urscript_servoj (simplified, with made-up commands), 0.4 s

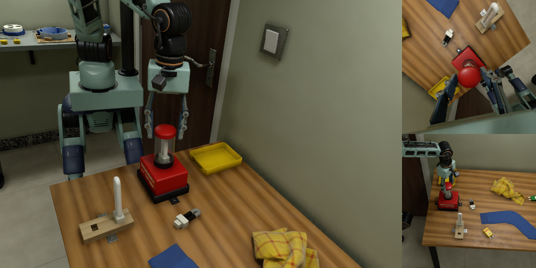R joints 19 32 48 88 -25 71 -131, 532 130 194, 0 0 -100, -28 -96 0, 66. Torso joints 270. Camera 1152 -63 597, -77 37 -53, 37 92 11
servoj([0.3268, 0.5636, 0.8413, 1.5318, -0.4362, 1.2437, -2.2797])
rq_move(133)
set_torso([0.270])

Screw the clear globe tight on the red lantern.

servoj([0.3650, 0.5868, 0.9079, 1.5358, -0.4818, 1.2548, -2.5757])
